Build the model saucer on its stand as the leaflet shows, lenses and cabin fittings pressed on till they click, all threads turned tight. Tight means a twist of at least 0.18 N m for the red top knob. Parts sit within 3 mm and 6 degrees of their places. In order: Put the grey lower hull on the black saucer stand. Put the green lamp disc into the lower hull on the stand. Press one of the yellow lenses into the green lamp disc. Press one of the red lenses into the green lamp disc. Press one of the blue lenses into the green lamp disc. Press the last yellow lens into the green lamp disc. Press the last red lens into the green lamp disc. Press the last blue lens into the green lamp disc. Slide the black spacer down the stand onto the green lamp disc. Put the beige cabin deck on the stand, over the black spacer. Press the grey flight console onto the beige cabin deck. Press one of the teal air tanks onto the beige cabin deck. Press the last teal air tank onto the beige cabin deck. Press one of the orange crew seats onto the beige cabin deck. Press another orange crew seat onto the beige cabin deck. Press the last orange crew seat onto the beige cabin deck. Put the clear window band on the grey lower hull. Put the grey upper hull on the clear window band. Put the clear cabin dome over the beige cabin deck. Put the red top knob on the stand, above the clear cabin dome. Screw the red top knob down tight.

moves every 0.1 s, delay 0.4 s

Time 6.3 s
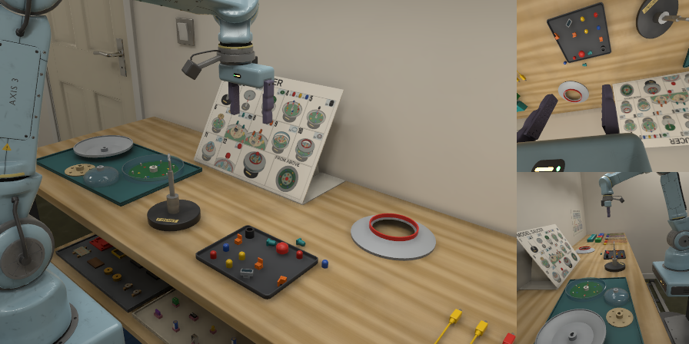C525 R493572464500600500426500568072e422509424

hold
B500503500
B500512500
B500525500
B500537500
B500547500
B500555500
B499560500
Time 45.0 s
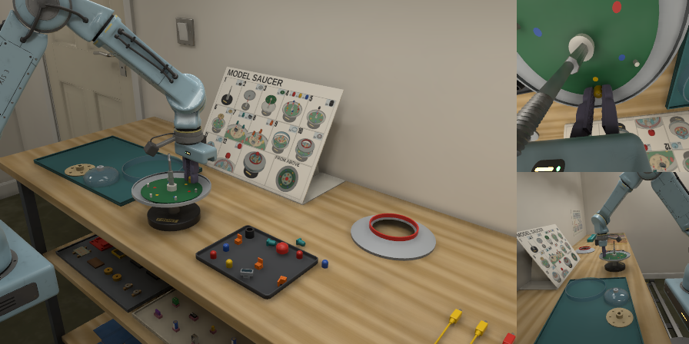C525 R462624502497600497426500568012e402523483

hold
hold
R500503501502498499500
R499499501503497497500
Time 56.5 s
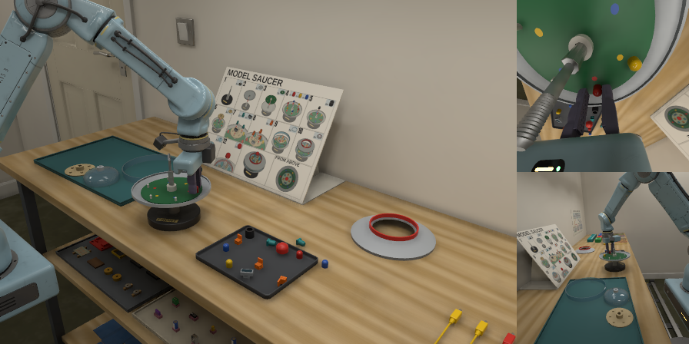C525 R468622489499600500521500598021e401525486

hold
hold
R500500500
hold
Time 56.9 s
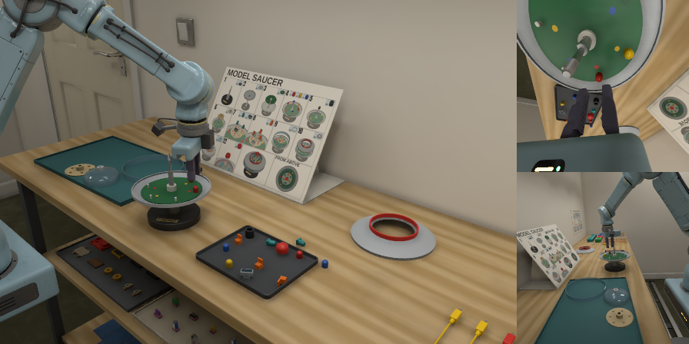C525 R468614488499600500521500598021e398522484

hold
B500494500
B500485500
B500473500
B500463500
B500454501
B500447501
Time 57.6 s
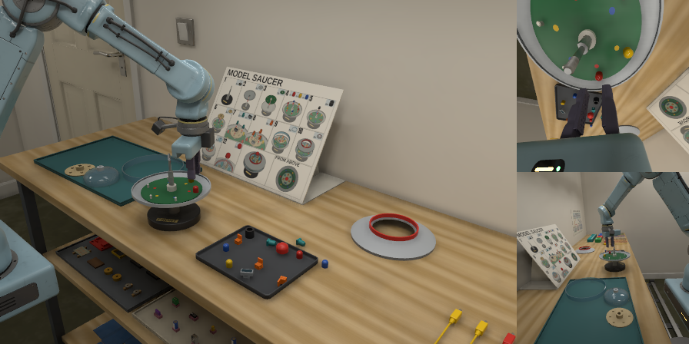C525 R468614488499600500521500598021e398522483

B500442500
B500438500
B500435500
B500435501
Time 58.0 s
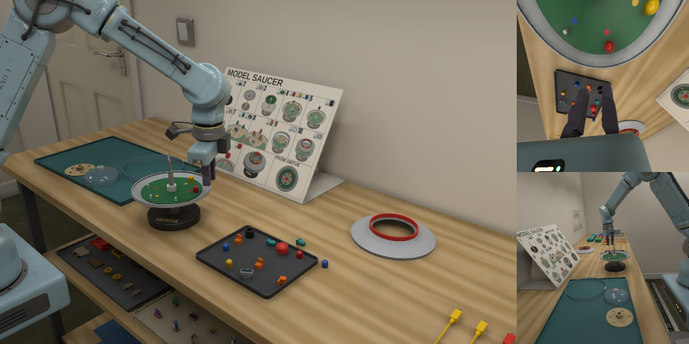C525 R479614478499600500521500598021e409522473

B500437501
B500442500
B500446500
B500453500
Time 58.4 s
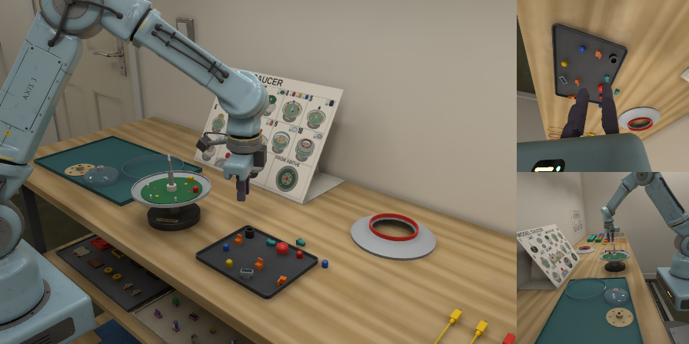C525 R496614462499600500521500598021e428522455

B500462501
B500472501
B500483500
B500493500
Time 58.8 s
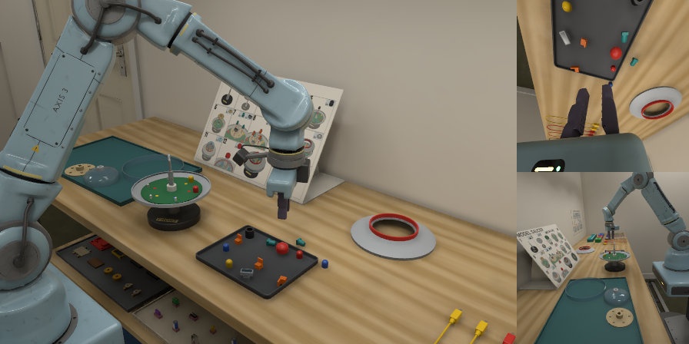C525 R515614444499600500521500598021e447522437

hold
hold
R496501502500502500500 B500499500
R490502505500506500503
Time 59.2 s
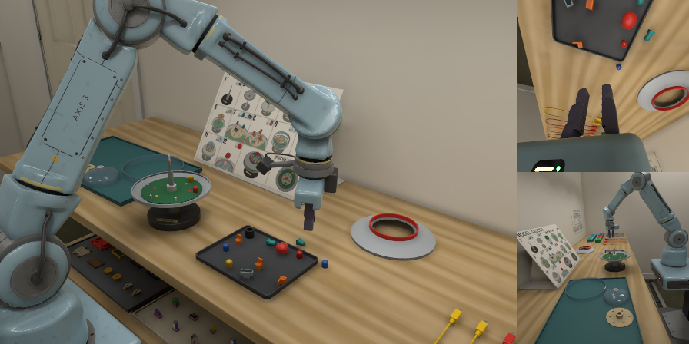C525 R527614434499600500521500598021e457522428

R481503511500510500500
R474505515500514500500
R468509518500517500500
R466512519500519500500
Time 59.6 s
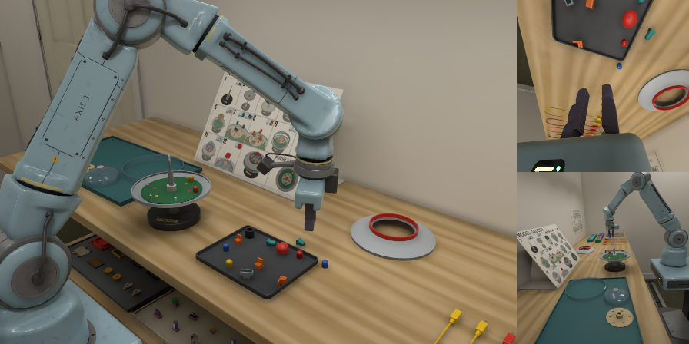C525 R526614434499600500522500598021e456521429

R466514520500519500500
R466516519499519500500
R466519519499520500500
R467520519500519500500
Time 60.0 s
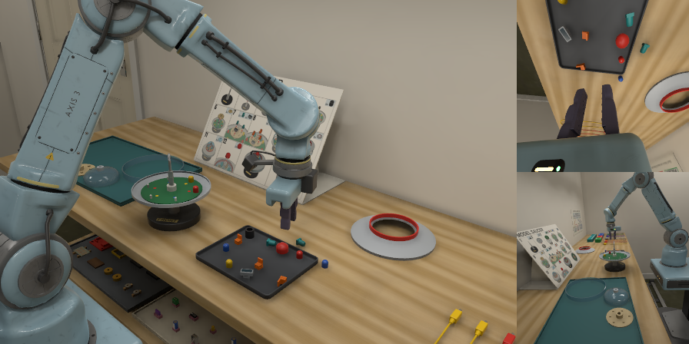C525 R518616439499600501538500593024e449519431

R470520517500518500500
R474519515500517500500
R480516511500513500500
R486511507500508500500
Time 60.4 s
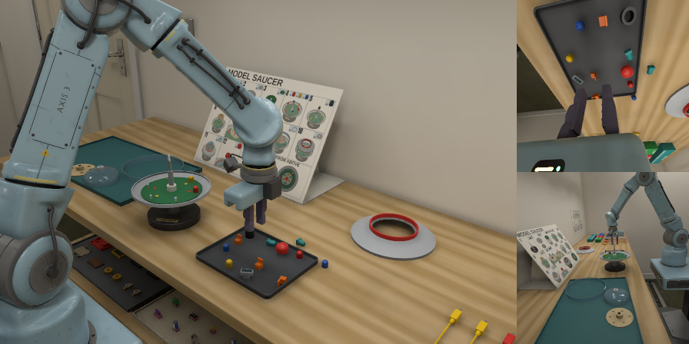C525 R501624448500600500566500576024e441518436

R492507504500505501500
R496504503
hold
hold
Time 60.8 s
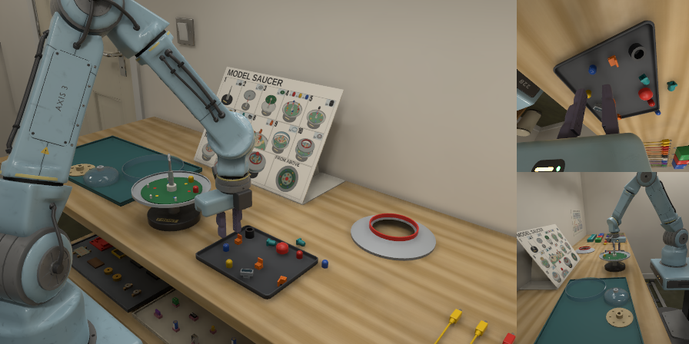C525 R489632454500600500582500557024e436520443

hold
hold
hold
R500506499
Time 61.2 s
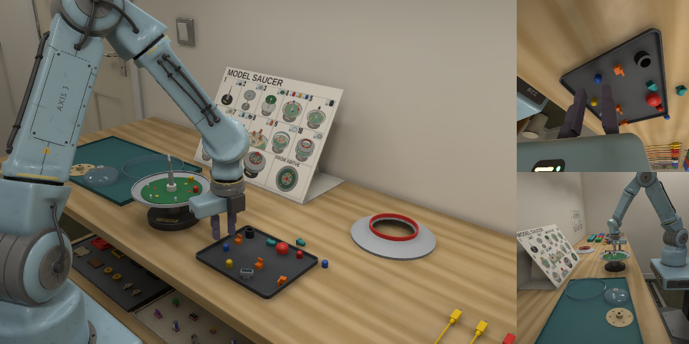C525 R487634455499600499585501553024e435521444

R500512499
R500516499500500499500
R500516500
R500512500
R499507499
hold
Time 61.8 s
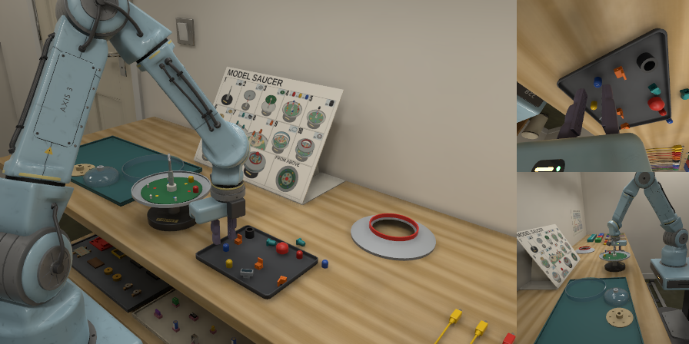C525 R487637455499600499584501554024e436522445

hold
R500500500
R500500500500500500476
hold
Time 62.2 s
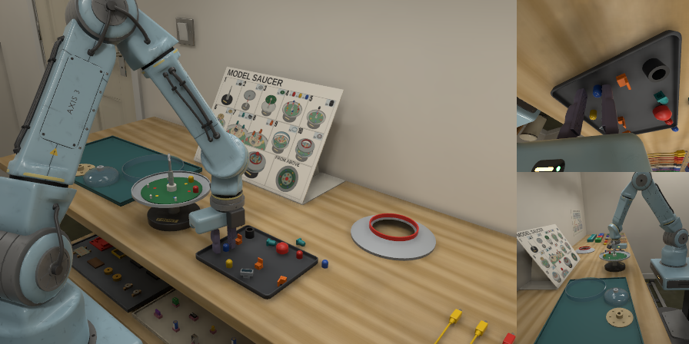C525 R487641455500600500584500554024e439524448

hold
hold
hold
hold
hold
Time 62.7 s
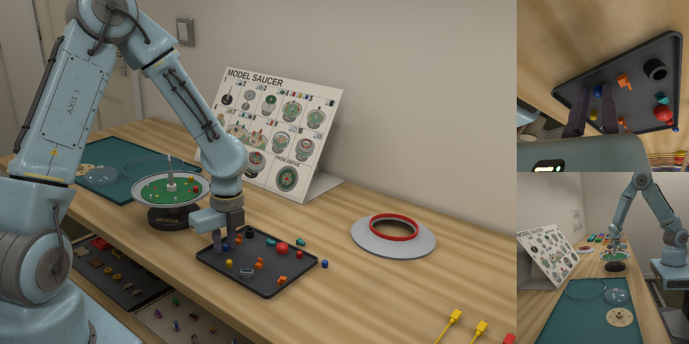C525 R487642455500600500584500554015e439524448

hold
R500495500
R500489500
R499485501500501500500
R497484502
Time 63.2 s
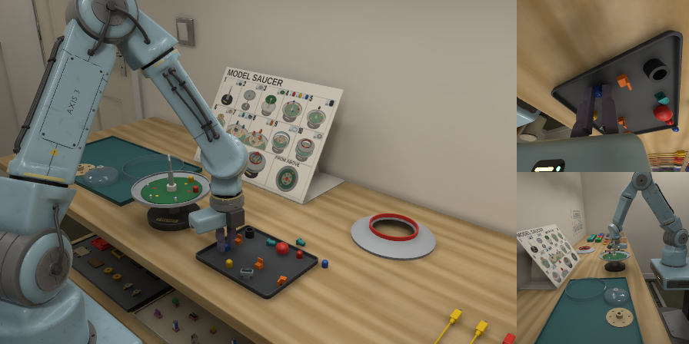C525 R487642455500600500584500554012e439524448

R492480506500503500500
R487476510500505500500
R479473516500507500500
R472472521500508501500
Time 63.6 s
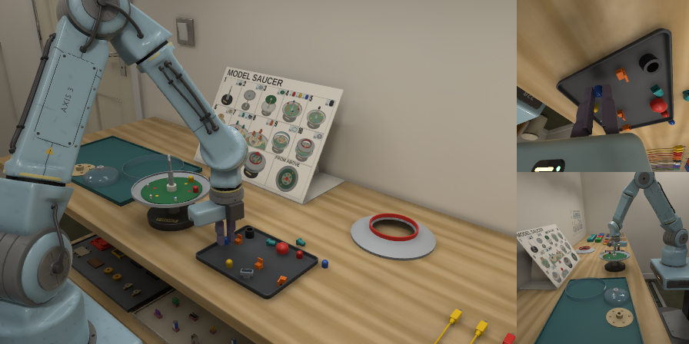C525 R487637455500600500585500553012e437522446

R467475525500508501500
R466481526500508500500
R467489525500508500500e472498497
R470496523500507500500
